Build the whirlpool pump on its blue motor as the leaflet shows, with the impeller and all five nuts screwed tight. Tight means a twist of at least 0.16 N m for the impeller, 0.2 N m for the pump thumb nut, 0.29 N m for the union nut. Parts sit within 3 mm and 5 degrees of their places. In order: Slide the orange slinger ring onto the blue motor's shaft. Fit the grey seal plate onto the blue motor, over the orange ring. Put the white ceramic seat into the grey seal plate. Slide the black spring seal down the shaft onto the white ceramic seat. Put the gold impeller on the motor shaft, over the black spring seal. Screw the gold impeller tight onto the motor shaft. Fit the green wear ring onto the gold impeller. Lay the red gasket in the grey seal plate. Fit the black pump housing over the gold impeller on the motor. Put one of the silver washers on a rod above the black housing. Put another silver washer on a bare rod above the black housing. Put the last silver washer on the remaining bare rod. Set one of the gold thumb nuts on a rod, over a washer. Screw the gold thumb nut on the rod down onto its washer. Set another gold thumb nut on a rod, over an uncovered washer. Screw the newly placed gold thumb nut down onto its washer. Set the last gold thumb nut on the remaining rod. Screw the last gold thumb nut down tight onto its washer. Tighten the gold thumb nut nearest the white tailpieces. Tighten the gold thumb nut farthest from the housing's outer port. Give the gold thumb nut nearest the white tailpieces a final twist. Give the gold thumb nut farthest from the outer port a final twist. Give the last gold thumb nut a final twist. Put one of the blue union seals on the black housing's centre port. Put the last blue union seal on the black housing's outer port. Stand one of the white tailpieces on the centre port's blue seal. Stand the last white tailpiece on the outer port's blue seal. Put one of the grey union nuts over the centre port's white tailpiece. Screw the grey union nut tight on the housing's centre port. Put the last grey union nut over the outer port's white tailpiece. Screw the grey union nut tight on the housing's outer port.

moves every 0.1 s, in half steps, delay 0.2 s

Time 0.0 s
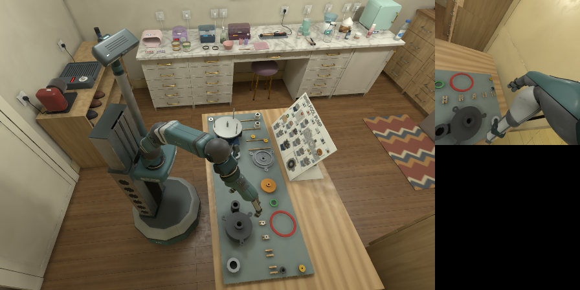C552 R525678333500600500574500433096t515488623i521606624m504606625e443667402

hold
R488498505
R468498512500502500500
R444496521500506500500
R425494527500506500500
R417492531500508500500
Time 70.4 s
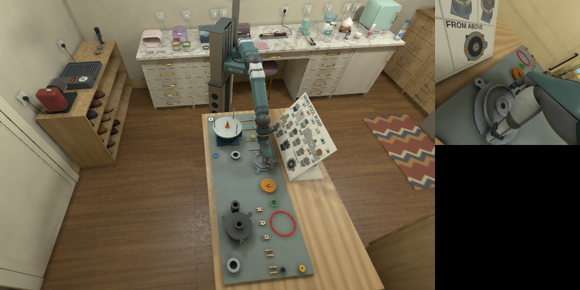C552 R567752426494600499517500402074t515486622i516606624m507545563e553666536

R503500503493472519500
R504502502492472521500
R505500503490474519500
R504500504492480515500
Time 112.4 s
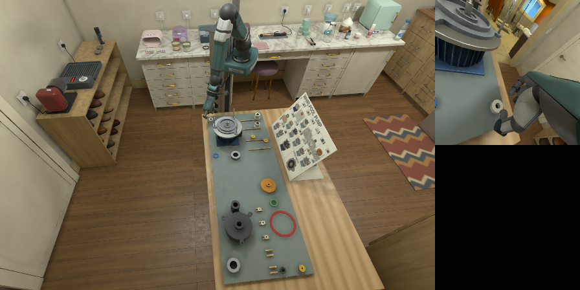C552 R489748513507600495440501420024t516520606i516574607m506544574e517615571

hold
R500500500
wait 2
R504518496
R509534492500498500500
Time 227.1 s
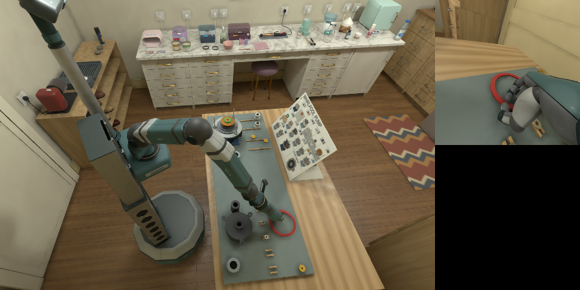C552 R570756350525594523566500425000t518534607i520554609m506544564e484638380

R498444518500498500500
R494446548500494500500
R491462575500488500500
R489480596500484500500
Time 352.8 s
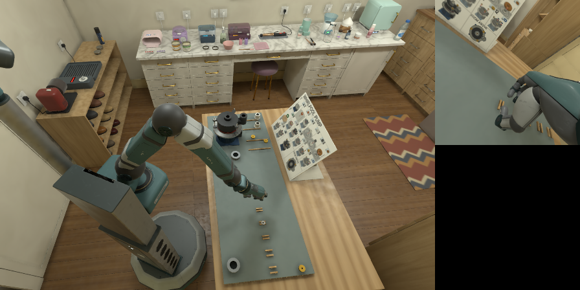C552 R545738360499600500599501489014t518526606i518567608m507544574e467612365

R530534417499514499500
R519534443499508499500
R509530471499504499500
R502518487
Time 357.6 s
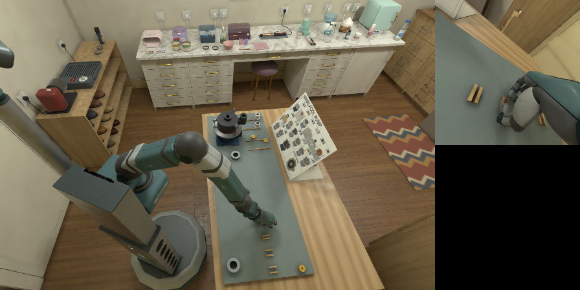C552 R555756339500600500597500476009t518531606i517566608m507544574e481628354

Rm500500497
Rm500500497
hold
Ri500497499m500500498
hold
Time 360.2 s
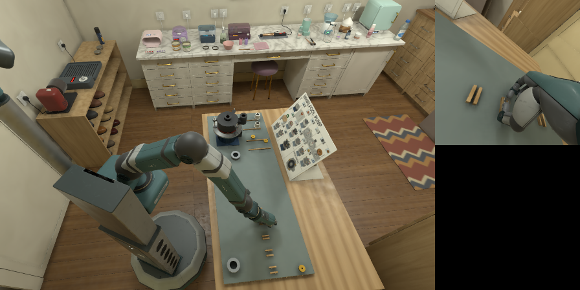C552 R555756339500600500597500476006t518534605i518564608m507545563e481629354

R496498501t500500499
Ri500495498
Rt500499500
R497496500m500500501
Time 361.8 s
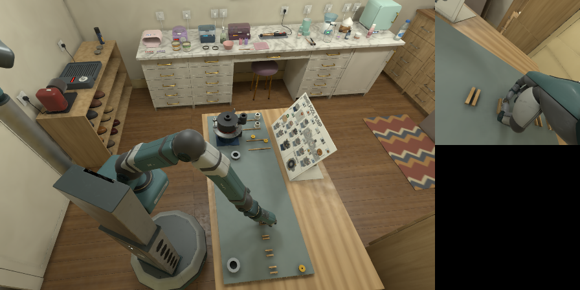C552 R555753339500600500597500476004t518533606i518561608m507544567e480626354

hold
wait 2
R500492500
R500486500
R500482500
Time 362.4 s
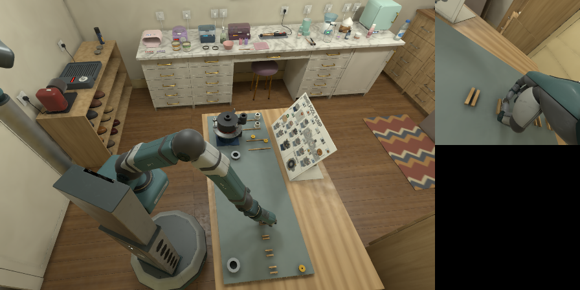C552 R555752339500600500597500476004t518533606i518561608m507544567e480626354

R499478501
R496472517500498500500
R491464538500494500500
R485460564500488500500
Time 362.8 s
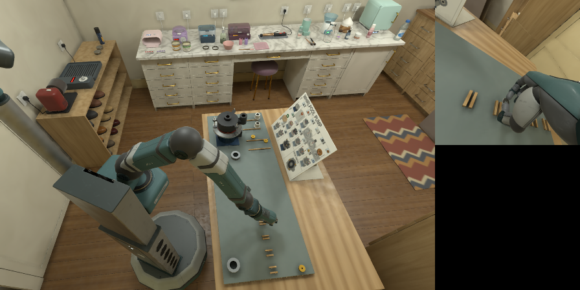C552 R555749339500600500597500476004t518533606i518561608m507544567e478624355

R482460585500484500500
R479464597500480500500
R479466599500480500500
R478466602501480501500
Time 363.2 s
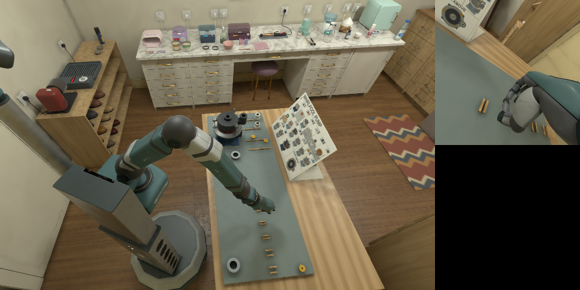C552 R552740351500600500599500484004t518533606i518561608m507544567e472616361

R480466604501480501500
R480466604501478501500t500503499i500497499
R478464605501478501500
R477464603500478500500m500500499
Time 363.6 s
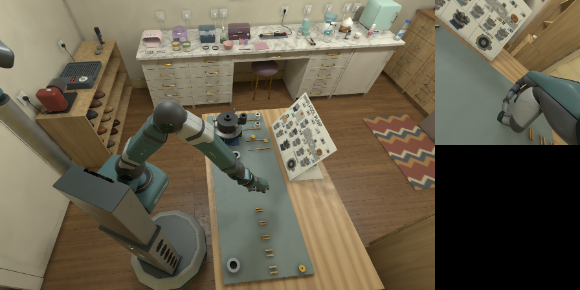C552 R547733372500600500600500499004t518533606i518561608m507544567e465610370

R478466605500478500500
R478468605501478501500
R478466605501478501500
R477466603501478501500
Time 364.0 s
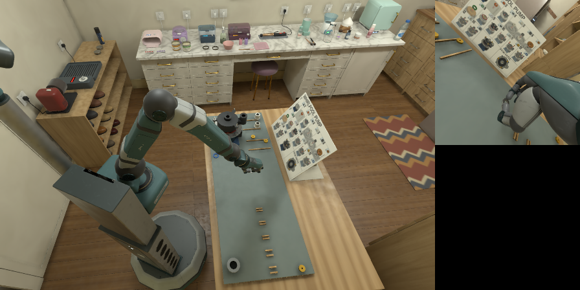C552 R542725394500600499599500516004t518533606i518561608m507544567e458606377

R475464605501478499500
R477464606501478499500
R477464606501478501500
R475466605501480501500
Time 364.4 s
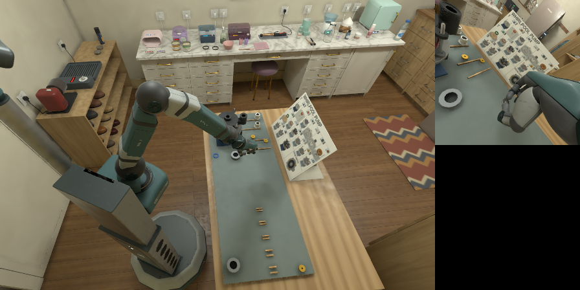C552 R538718415500600499595500532004t518533606i518561608m507544567e452603383

R477466603501480501500
R477466603500480500500
R477470603500480500500
R476478599500482500500
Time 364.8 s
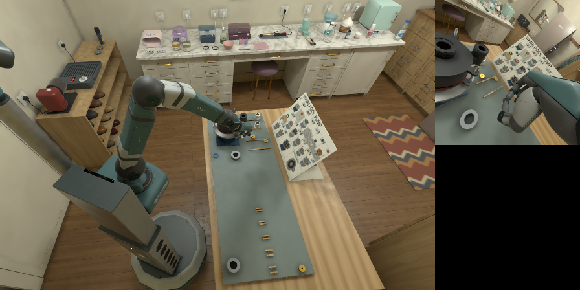C552 R534711434500600500589500545004t518533606i518560608m507544567e448603388

R478490587501484499500
R486510553
R495526521
R498520504500500500500
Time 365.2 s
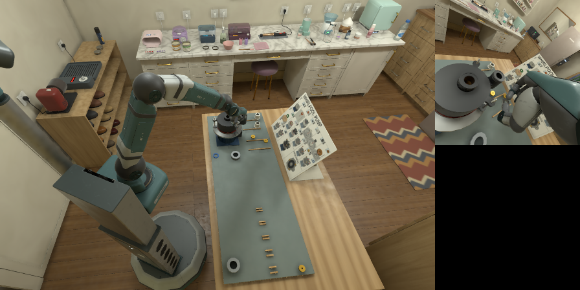C552 R529705457500600499581500559004t518533606i518560608m507544567e448604394

Ri500498499
R499500501500500500500m500500501
R499500501
hold
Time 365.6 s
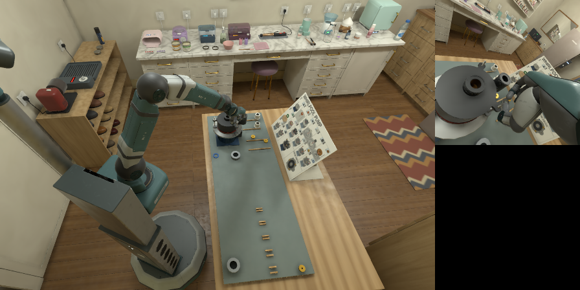C552 R528709459500600500580500560004t518533606i518561608m507544567e449605396

hold
hold
R501502499
R502506496
hold
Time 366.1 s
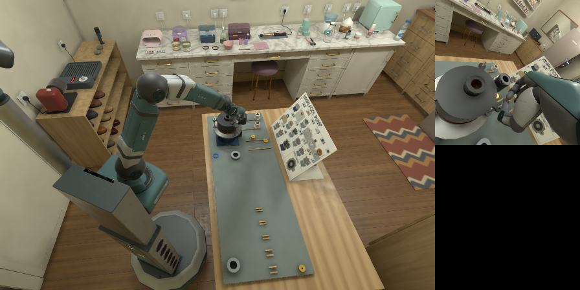C552 R528709459500600500580500560004t518533606i518561608m507544567e449605396

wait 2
R500502500
R500506500
R500510500
R500510500
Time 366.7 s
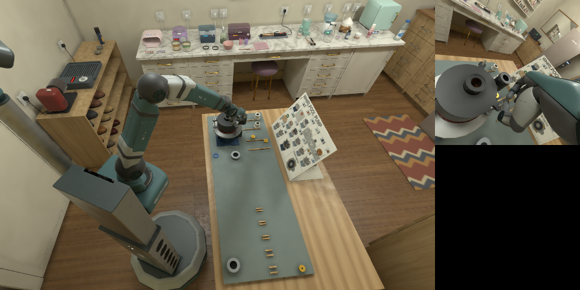C552 R528710459500600500580500560004t518533606i518561608m507544567e450606396

R500510500
R500510500
R500512500
R500512500
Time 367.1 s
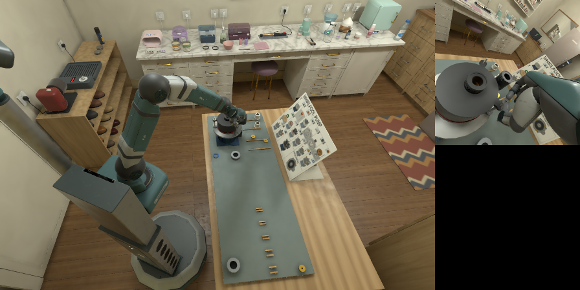C552 R528712459500600500580500560004t517533606i518561608m507544567e450606397

R500510500
R500510500
R500508500
hold
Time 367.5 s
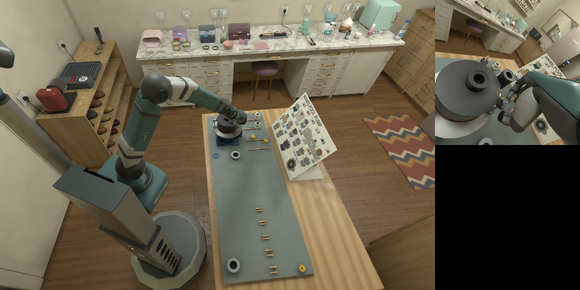C552 R528714459500600500580500560004t517534606i518561608m507544567e451607398

hold
hold
Rt500501499i500498499
Rt500501500i500499500
Rt500498500i500502500
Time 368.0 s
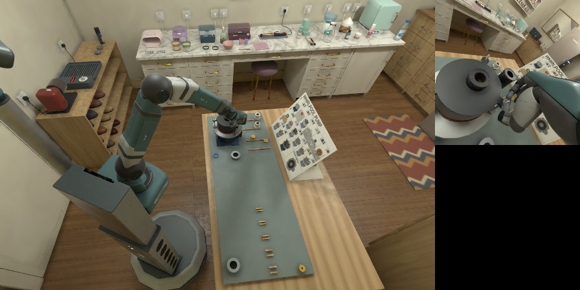C552 R528715459500600500580500560004t517534606i518561608m507544567e452607398

Rt500496501i500504500
Rt500494501i499507500m500500501
Ri499505500m500500504
Rt500497500m500500505
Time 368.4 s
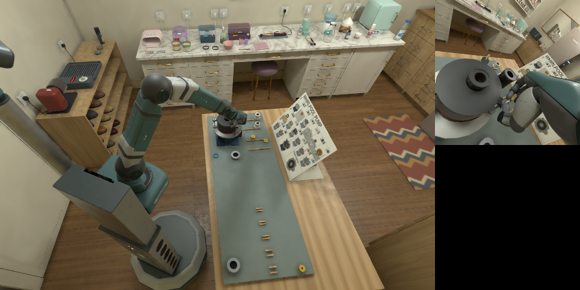C552 R528715459500600500580500560007t517532606i518563608m507544567e452607398

Ri500500499m500500505
hold
hold
R497476497
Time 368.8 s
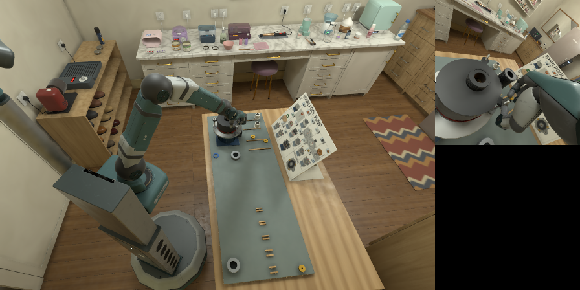C552 R528715459500600500580500560013t517527607i517567608m507544572e452607398

R494452490500502500500
R482440468500504500500
R468436446500506500500
R460436434500506500500
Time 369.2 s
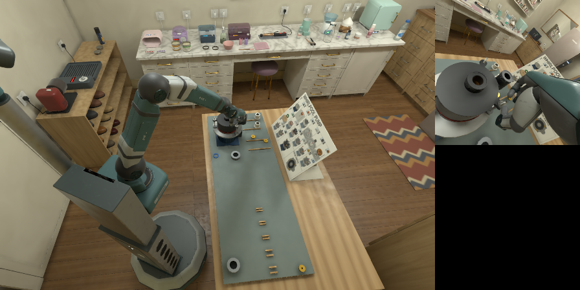C552 R527710458500600500580500559013t517527606i517567607m507544574e449605396

R457438431500506500500
R459440430499508501500
R459440427499510501500
R458440425499510501500
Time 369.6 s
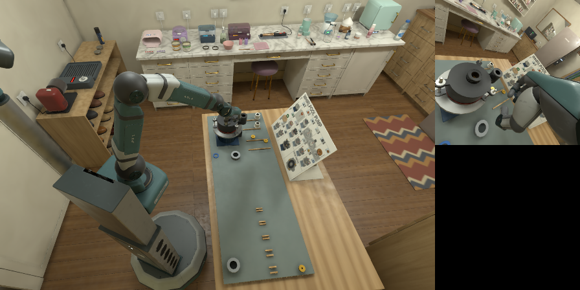C552 R519696445501600501583499556013t517527606i517567607m507544574e435597384

R456440427499510501500
R459442430499510501500
R463446434499510501500
R472456445499508501500
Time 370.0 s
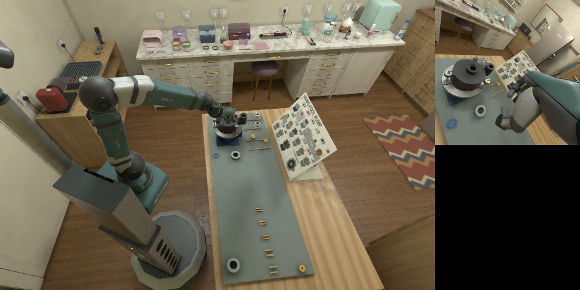C552 R510683430500600501587499549013t517527606i517567607m507544574e417594372

R480470459499506501500
R491484478499504501500
hold
hold
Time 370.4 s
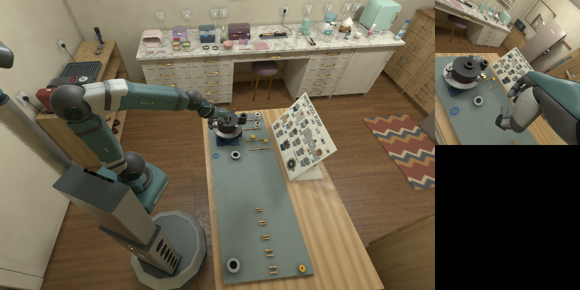C552 R503674418501600501590499544013t517527606i517567607m507544574e403595365

R501500499
B500500501
B500500507
B500500520
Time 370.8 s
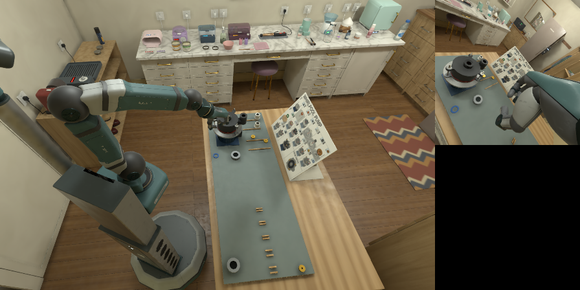C552 R503673417500600500590500543013t517527606i517567607m507544574e402595364

B500500535
R499500501 B500500548
B500500558
B500500566
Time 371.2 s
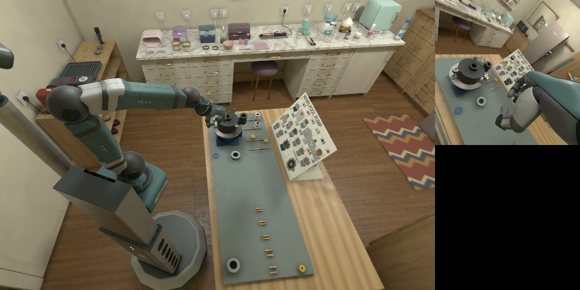C552 R499673422500600500588500548013t517527606i517567607m507544574e402595364

B500500571
B500500573
R499500501 B500500573
B500500569
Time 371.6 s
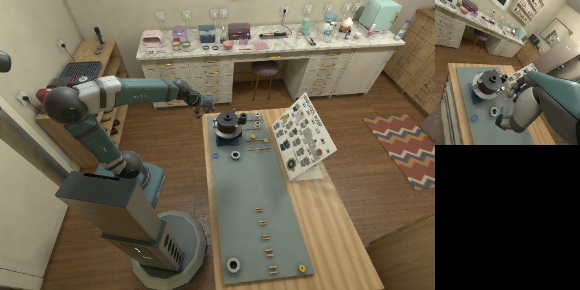C552 R485673439500600500576500564013t517527606i517567607m507544574e401595362

B500500562
R500500500 B500500553
B500500541
R500500500 B500500528
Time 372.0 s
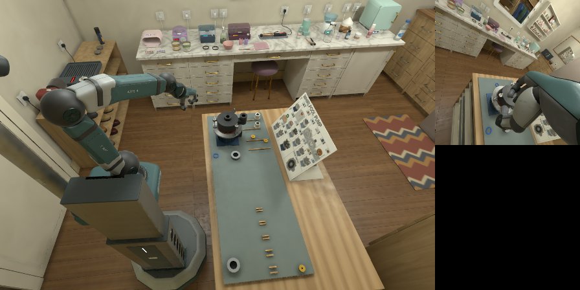C552 R466673453500600500561500579013t517527606i517567607m507544574e400595361

B500500513
R503500500 B502500503
B508500499
B515500499
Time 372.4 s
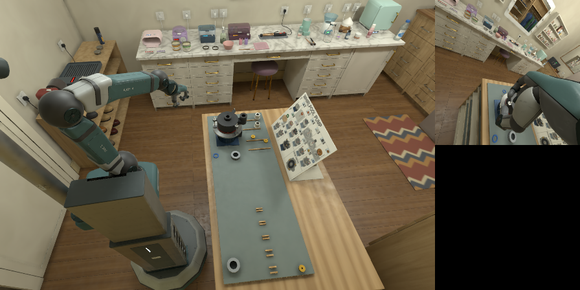C552 R457673457500600500554500584013t517527606i517567607m507544574e399595360

B522500499
B529500500
R500500500 B536500500
B542500500
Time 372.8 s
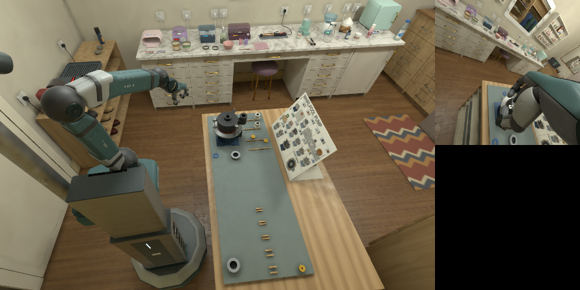C552 R456673463500600500554500584013t517527606i517567607m507544574e398595366

B547500500
B552500500
B557500500
B562500501
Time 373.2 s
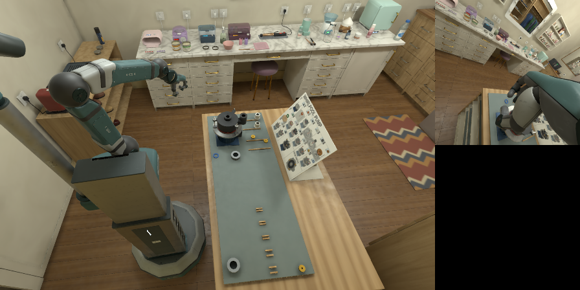C552 R453673480500600500554500584013t517527606i517567607m507544574e395595383

B565500501
B567500500
B569500500
B571500500
